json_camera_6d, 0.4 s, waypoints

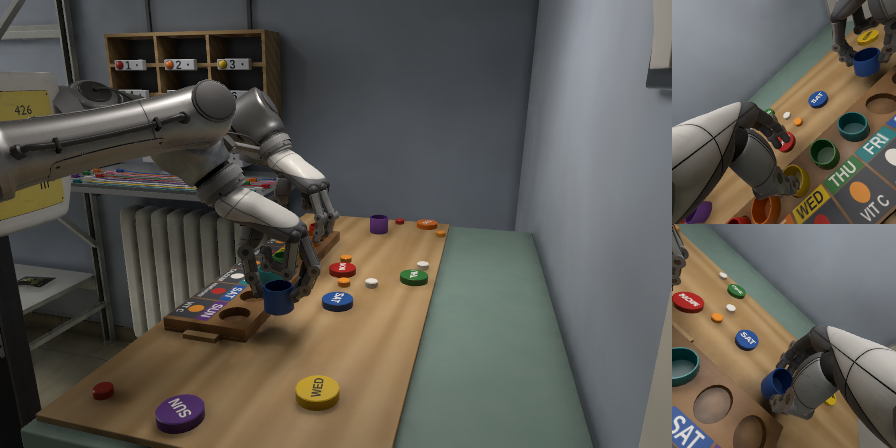R -79 88 682, 1 96 28, 99 2 -10, 35, tips 14 24 134, 26 75 136, 7 75 135, -11 43 65. L -62 14 901, 0 96 28, -89 -13 44, 52, tips 13 -17 134, 26 -85 136, 7 -84 136, -11 -45 67. Base. Camera 1208, 0 -96 -28
{"right": {"position": [-0.079, 0.088, 0.682], "rotation": [0.102, -0.281, 0.954, 0.995, 0.021, -0.100], "gripper": 0.035, "thumb": [0.014, 0.024, 0.134], "index": [0.026, 0.075, 0.136], "middle": [0.007, 0.075, 0.135], "ring": [-0.011, 0.043, 0.065]}, "left": {"position": [-0.062, 0.014, 0.901], "rotation": [-0.455, 0.250, -0.854, -0.890, -0.132, 0.436], "gripper": 0.052, "thumb": [0.013, -0.017, 0.134], "index": [0.026, -0.085, 0.136], "middle": [0.007, -0.084, 0.136], "ring": [-0.011, -0.045, 0.067]}, "base": [0.000, 0.000, 0.000]}

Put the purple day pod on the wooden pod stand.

{"right": {"position": [-0.119, 0.068, 0.742], "rotation": [0.047, -0.276, 0.960, 0.999, 0.014, -0.045], "gripper": 0.020, "thumb": [0.015, 0.036, 0.131], "index": [0.025, 0.069, 0.134], "middle": [0.007, 0.071, 0.134], "ring": [-0.011, 0.045, 0.061]}, "left": {"position": [-0.002, -0.009, 0.983], "rotation": [-0.569, 0.232, -0.789, -0.822, -0.159, 0.547], "gripper": 0.052, "thumb": [0.013, -0.017, 0.134], "index": [0.026, -0.085, 0.136], "middle": [0.007, -0.084, 0.136], "ring": [-0.011, -0.044, 0.071]}, "base": [0.000, 0.000, 0.000]}
